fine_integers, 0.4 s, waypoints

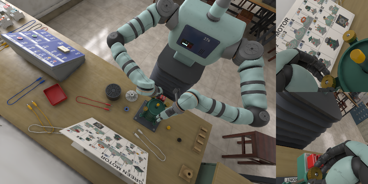R 370 -46 975, 0 0 -100, -75 66 0, 20, tips 14 22 104, 20 56 105, 5 55 104. L 465 50 975, 0 1 -100, -90 44 0, 20, tips 12 -23 104, 21 -56 105, 5 -55 105. Base. Camera 748 -48 1659, -45 -11 -89, -51 85 15
37023,-4578,97495,-12998,28587,-67,2029,1416,2232,10446,2014,5562,10503,454,5479,10447,46520,4992,97493,-16569,26677,100,2006,1248,-2295,10407,2058,-5582,10485,516,-5539,10474,0,0,0

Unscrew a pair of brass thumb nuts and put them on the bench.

37022,-4546,97565,-54,31451,-103,2233,1414,2177,10441,1995,5630,10482,459,5662,10461,46564,4972,97505,-4178,31162,185,2216,1247,-2217,10409,2058,-5726,10487,520,-5683,10478,30,10,0
